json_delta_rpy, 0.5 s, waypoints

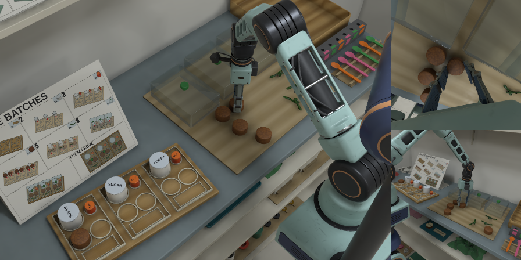R 532 -152 46, -1 0 -100, 70 -71 -1, 48. Base. Camera -168 673 1251, 46 -42 -79, -67 -74 0

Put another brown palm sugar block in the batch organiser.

{"arm": {"position": {"x": -0.6, "y": 7.9, "z": 43.4}, "grip": 0.32}}
